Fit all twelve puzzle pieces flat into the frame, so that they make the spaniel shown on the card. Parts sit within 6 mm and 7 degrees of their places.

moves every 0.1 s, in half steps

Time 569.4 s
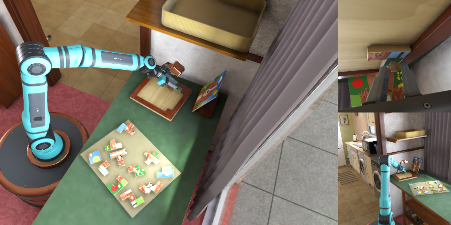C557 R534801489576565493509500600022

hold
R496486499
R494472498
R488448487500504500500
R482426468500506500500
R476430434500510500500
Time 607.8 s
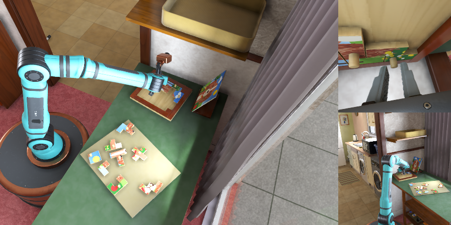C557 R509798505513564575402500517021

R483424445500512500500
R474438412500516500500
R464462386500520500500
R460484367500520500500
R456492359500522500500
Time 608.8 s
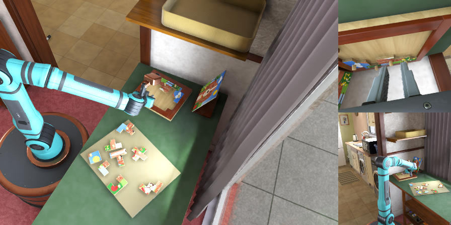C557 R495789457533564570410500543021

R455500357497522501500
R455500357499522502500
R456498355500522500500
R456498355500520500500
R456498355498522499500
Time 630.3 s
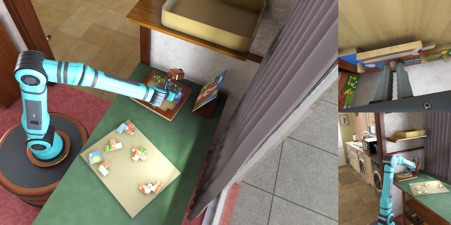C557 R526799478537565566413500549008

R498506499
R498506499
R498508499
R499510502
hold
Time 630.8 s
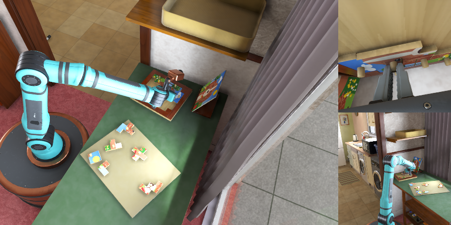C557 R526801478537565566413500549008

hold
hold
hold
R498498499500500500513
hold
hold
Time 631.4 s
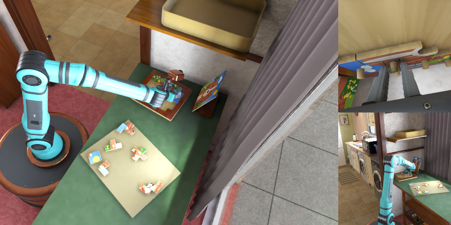C557 R526801478537565566413500549021

hold
R497490497
R498474495501502498500
R490452486501508498500
R477430469500518500500
R456426444500528500500
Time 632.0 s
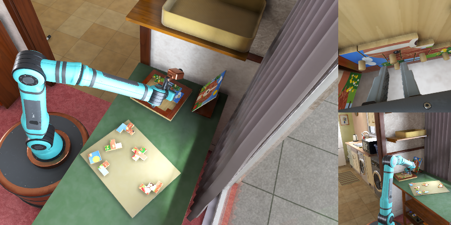C557 R525796477539565565414500552021

R434446417500538500500
R416470396500542500500
R407488384500546500500
R404496381500546500500
R402498381498548499500
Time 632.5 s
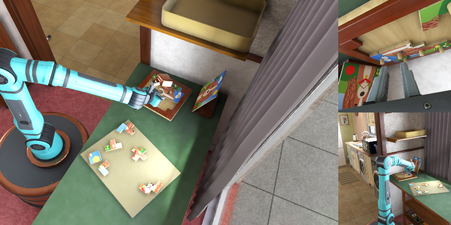C557 R512789460554565554430500571021

R401500378498548499500
R401498378498548499500
R400500376499548502500
R399500377497548501500
R399500377497550501500
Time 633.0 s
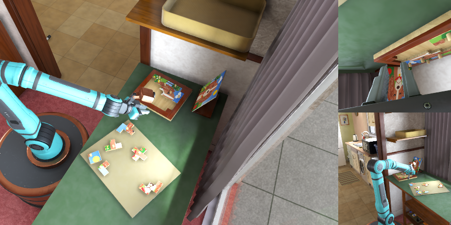C557 R491789434569565532459500591021

R399500377497550501500
R400500376498550499500
R398500375500548500500
R398498375498550499500
R398498375497550501500
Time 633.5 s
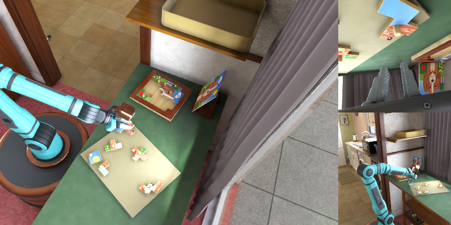C557 R471789409576565508491499600021

R399500373497550501500
R397500372499550502500
R400504369499550502500
R402512368499550502500
R411524367497550501500
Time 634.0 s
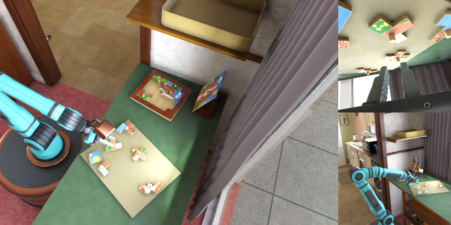C557 R452790385574565483524499597021

R423534369497548501500
R438540383497542501500
R455536406497532501500
R471528432499522502500
hold
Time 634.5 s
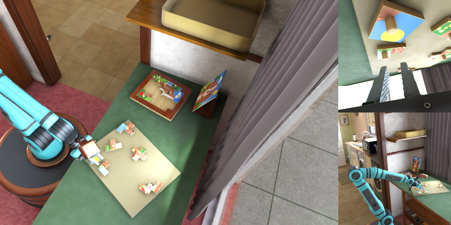C557 R440797364567565464548499588021

R492506480
hold
R497500497
hold
hold
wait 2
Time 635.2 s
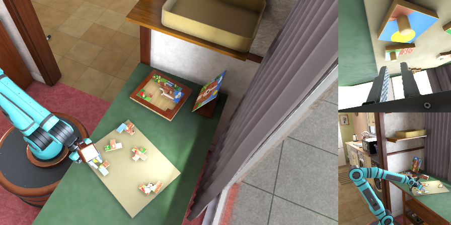C557 R440798361566565462550500587021

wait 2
R502504501
R504510499
R510520495
R513526494
R513526492
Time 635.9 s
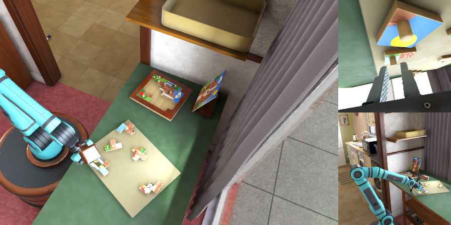C557 R441801361566565462550500587021

R510522495
hold
hold
hold
hold
R498498499498500499478
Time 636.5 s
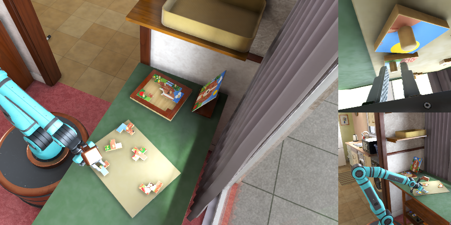C557 R442803360566565462550500587021

hold
hold
R498500499500500500500
R498496499
R498484499
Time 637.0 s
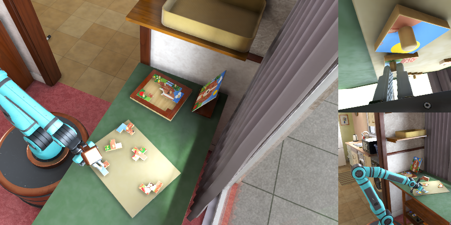C557 R442803360566565462550500587009

R499468502
R502438507500498500500
R509416518500496500500
R526420547500494500500
R543442581500492500500
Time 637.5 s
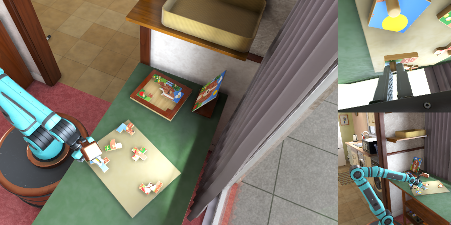C557 R444793363566565463549501587008

R560468606500492500500
R568484619501492498500
R572492625501492498500
R574498628501490498500
R574500628501490498500
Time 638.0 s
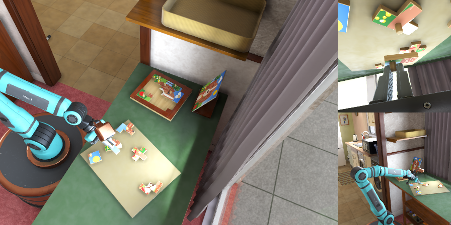C557 R457789385568565466544501590008

R573500630503490499500
R573500630503490499500
R573500630502490501500
R571500629500490500500
R571498629500492500500
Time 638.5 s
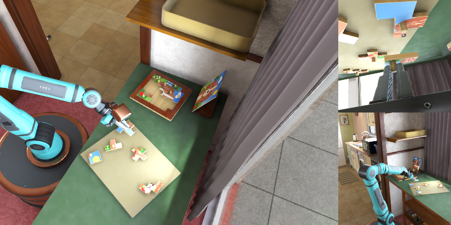C557 R471789409570565470539501592008

R571500629501492498500
R573500630503490499500
R572500627502490501500
R572500627502490501500
R572500627500490500500
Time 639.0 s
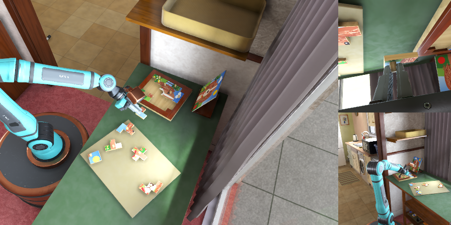C557 R484789432571565474534501594008

R571502625
R566510619501492498500
R558520605503492499500
R544530579
R528532552
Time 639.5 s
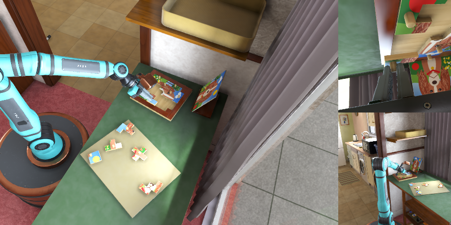C557 R499792457572565478529501596009

R513524528500498500500
R504512512500498500500
hold
hold
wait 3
R499496497
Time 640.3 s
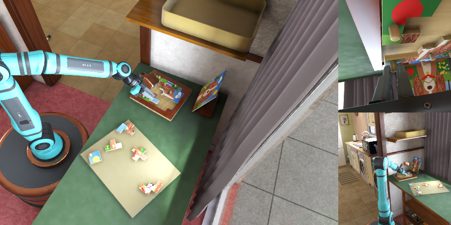C557 R501795460573565479528501596009

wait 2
R498498499
R496504499
R497508497
R497512497501502498500
R499512497
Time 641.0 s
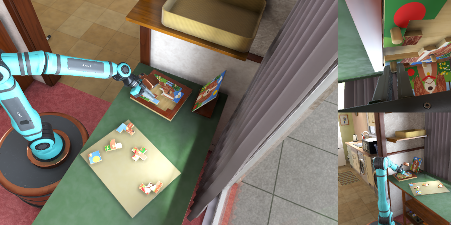C557 R500796460573565479528501596009

R498514499
R498512499
R498510499
R498508499
R498508499
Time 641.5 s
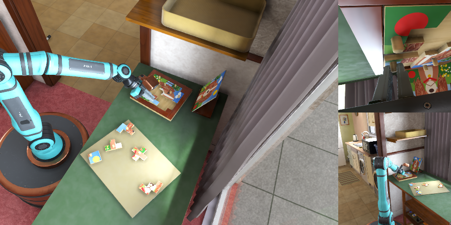C557 R500799460573565478529500596009

R496508499
R496510499
R496510499
hold
hold
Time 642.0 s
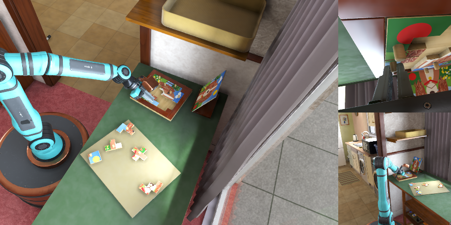C557 R500801460573565478529500596009

hold
hold
R498498499500500500512
hold
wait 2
R496490499
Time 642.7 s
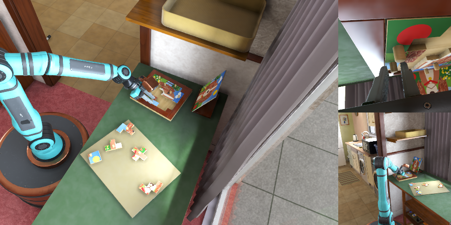C557 R500801460573565478529500596021

R494476500
R484454492502504501500
R469430480502512501500
R447426458500520500500
R425444429500526500500
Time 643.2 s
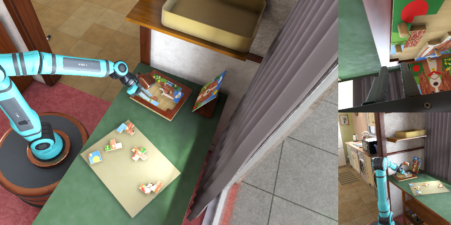C557 R495792457571565474535500594021

R409472404500530500500
R400492388500532500500
R400504382500534500500
R403514379499534502500
R414526378499534502500
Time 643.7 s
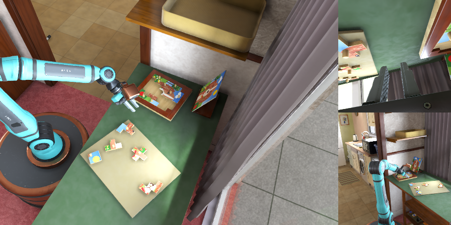C557 R478790437565565461552499585021

R426536380499532502500
R442538395498528499500
R457532417498520499500
R472524446498514499500
hold
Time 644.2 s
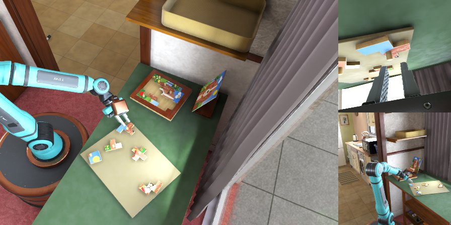C557 R467797417557565450566500575021

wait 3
R498498499
hold
R499500497
R501504496
R505512493
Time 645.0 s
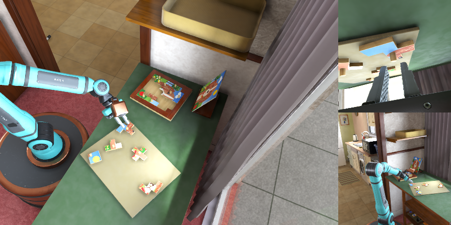C557 R467798416556565449567500574021

R510522491
R510526491
R509524493
R504516495
R501508496
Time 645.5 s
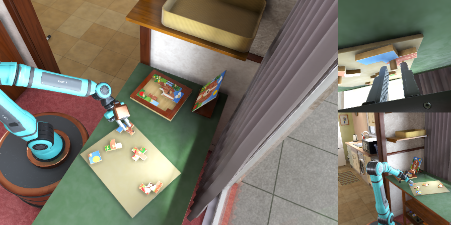C557 R469803415556565449567500574021

hold
hold
hold
R498498499500500500478
hold
hold
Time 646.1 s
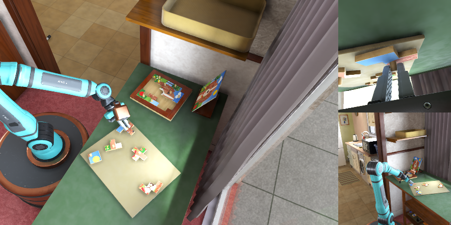C557 R469803415556565449567500574011

hold
R498496499
R498484499
R500468500500498500500
R501446503500488500500
R504430506500476500500
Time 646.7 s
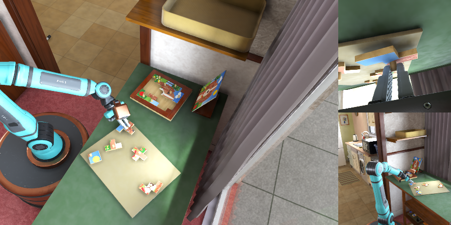C557 R469800415557565450566500575010

R514428515500464500500
R525438526500456500500
R537456539500452500500
R545474546501450498500
R550486550501450498500
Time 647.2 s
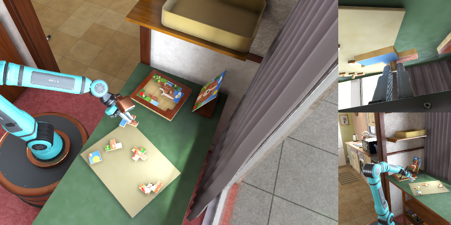C557 R473789419567566465546501589010

R552494552501450498500
R553496553501448498500
R553498553503450499500
R550496551503452499500
R547496546501454498500
